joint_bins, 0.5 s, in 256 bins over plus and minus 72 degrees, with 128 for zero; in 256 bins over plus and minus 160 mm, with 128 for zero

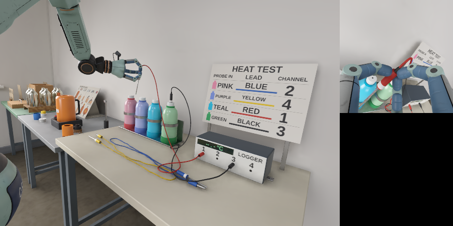R joints -44 33 106 -116 72 -130, 574 283 360, 97 -25 -8, -24 -97 9, 8, tips 0 -17 132, 8 5 130, -7 6 131. Torso joints 282. Base. Camera 97 -516 345, 63 75 -20, 77 -64 6

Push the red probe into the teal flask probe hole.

141 139 112 104 119 129 0 128 128 128 129 127 129 128 128 128 128 128 128 128
